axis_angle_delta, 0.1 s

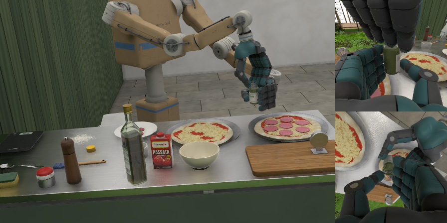R 688 -6 210, 16 4 -99, 29 95 9, 21, tips 0 -32 179, 43 15 184, 14 15 184, -14 15 184, -43 15 184. L 688 1 125, 30 -95 -5, -95 -30 -1, 39, tips 0 36 181, 43 -28 184, 14 -28 184, -14 -28 184, -43 -28 184. Camera 1755 -1454 741, -71 62 -34, 68 73 -10

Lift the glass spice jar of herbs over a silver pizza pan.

right position: 0.0 0.0 0.1; rotation: 0.34 -0.91 0.24 0.2; gripper: 0.7; thumb: 0.0 2.5 -0.8; index: 0.0 -1.2 -0.5; middle: 0.0 -1.4 -0.6; ring: 0.0 -1.4 -0.6; little: 0.0 -1.2 -0.5
left position: 0.0 0.0 0.0; rotation: 0.30 -0.94 -0.13 0.2; gripper: 2.3; thumb: 0.0 -1.0 -0.3; index: 0.0 0.5 -0.2; middle: 0.0 0.5 -0.2; ring: 0.0 0.5 -0.2; little: 0.0 0.5 -0.2
